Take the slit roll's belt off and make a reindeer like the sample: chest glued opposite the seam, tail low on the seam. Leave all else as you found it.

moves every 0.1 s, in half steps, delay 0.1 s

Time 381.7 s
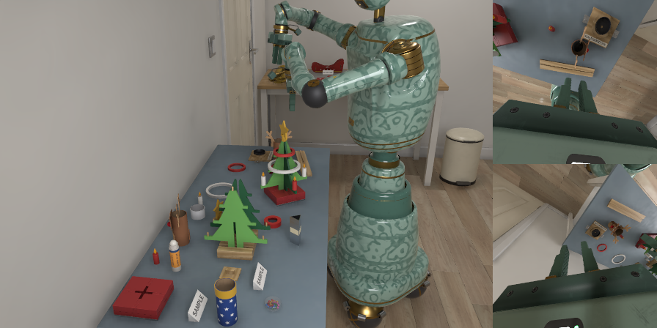C524 R528591733486598490559500419024e575554796 L538625665498600500503500600016e552591598

hold
hold
hold
hold
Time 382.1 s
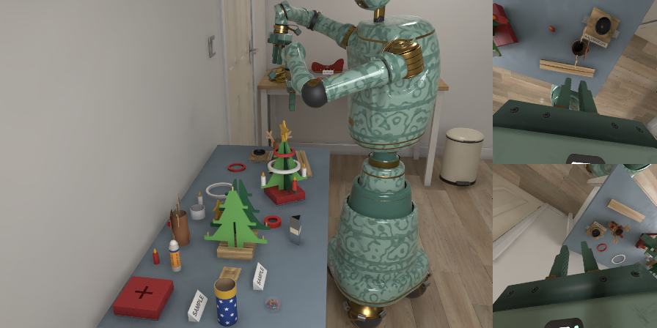C524 R528591733486598490559500419024e575554796 L538625665498600500503500600016e552591598

hold
hold
hold
hold
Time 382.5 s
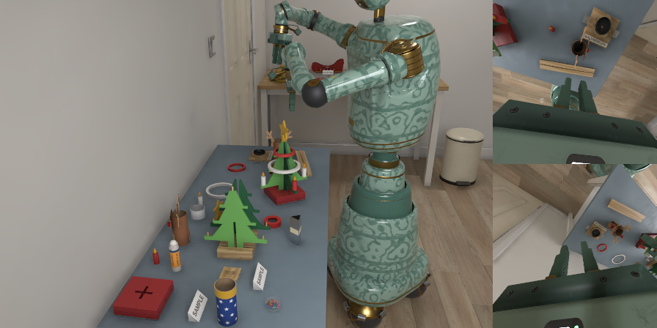C524 R528591733486598490559500419024e575554796 L538625666498600500503500600016e552591598

done
